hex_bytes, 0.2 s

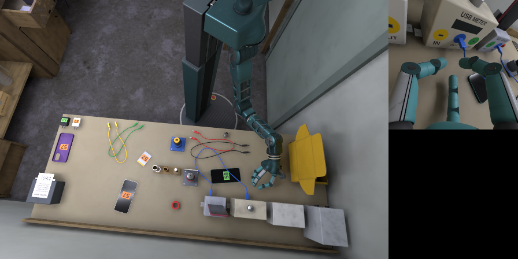R 333 1024 27, -57 42 -71, -80 -5 60, 29, tips 0 -22 153, 18 10 152, -22 13 153. Base. Camera 1072, 1 95 30, 100 -1 0

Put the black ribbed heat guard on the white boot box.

7E57FB74B80F73A802BEF8007A680185C8387FE7B8829807800800800
